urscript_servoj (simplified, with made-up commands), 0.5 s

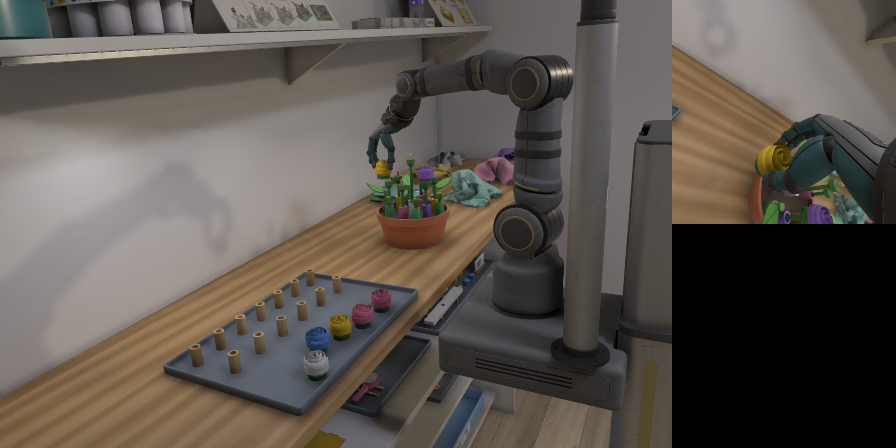R joints 10 -10 -12 106 -2 46 0, 438 -154 252, 0 0 -100, 92 -39 0, 36, tips 12 14 104, 20 63 105, 5 63 105. Torso joints 538. Base. Camera -167 1029 524, 51 -81 -30, -85 -51 -8
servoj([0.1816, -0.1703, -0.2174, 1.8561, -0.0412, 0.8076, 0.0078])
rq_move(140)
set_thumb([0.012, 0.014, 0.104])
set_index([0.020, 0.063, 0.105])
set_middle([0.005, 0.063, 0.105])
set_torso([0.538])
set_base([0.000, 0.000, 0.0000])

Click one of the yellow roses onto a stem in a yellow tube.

servoj([0.3288, 0.0276, -0.4358, 1.5500, 0.1468, 0.9314, -0.2377])
rq_move(187)
set_thumb([0.016, 0.047, 0.094])
set_index([0.018, 0.047, 0.101])
set_middle([0.004, 0.047, 0.100])
set_base([0.000, 0.000, 0.0003])
